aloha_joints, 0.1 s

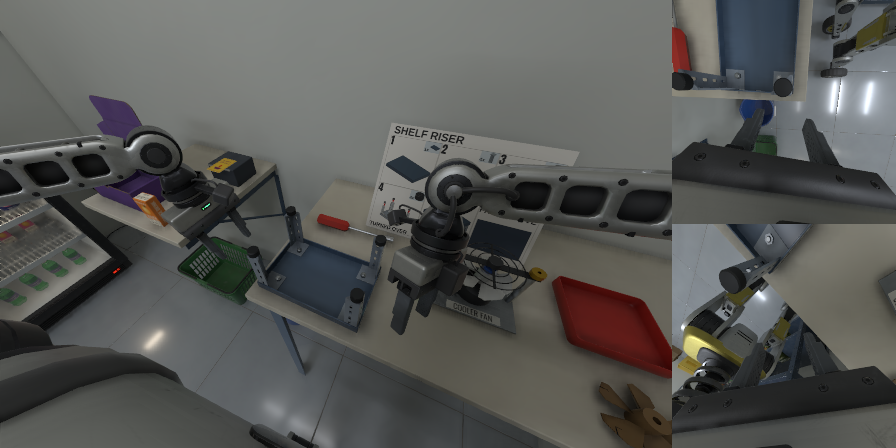R joints 94 21 -101 107 -67 83 26, 297 -32 150, -38 -2 -92, 77 -56 -31, 55. L joints 104 92 -111 124 95 -74 106, 329 336 144, 7 -22 -97, -96 25 -13, 55. Torso joints 484. Base. Head 20 45. Camera 117 28 500, 67 25 -70, 35 -94 0
[1.822, 1.599, -1.935, 2.163, 1.658, -1.299, 1.842, 0.50, 1.636, 0.364, -1.759, 1.864, -1.168, 1.457, 0.458, 0.50, 0.484, 0.000, 0.000, 0.000, 0.352, 0.782]

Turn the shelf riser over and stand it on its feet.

[1.778, 1.614, -1.964, 2.069, 1.805, -1.209, 1.706, 0.50, 1.591, 0.422, -1.745, 1.864, -1.254, 1.373, 0.325, 0.50, 0.484, 0.000, 0.000, 0.000, 0.350, 0.782]
